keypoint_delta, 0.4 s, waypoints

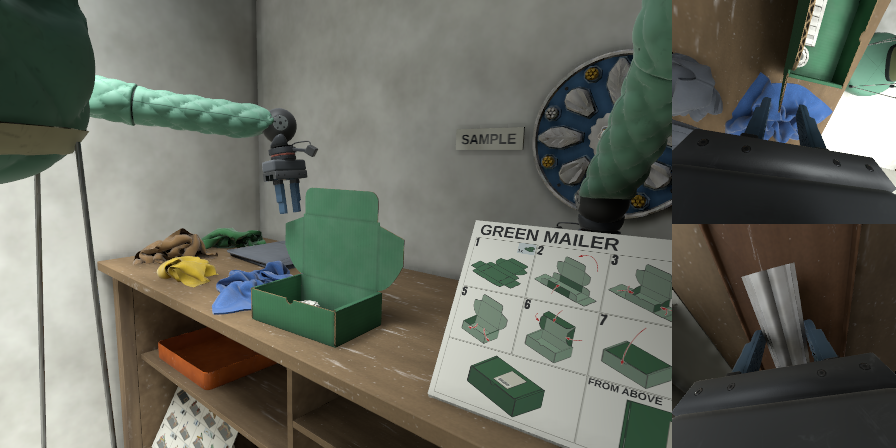R 497 292 857, 0 100 1, 67 -1 74, 55. L -116 138 1160, 13 98 -11, -64 0 -77, 36. Base. Camera 379, 0 15 99, 100 -1 0

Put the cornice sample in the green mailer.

R394401511505500504491502491 L500500500
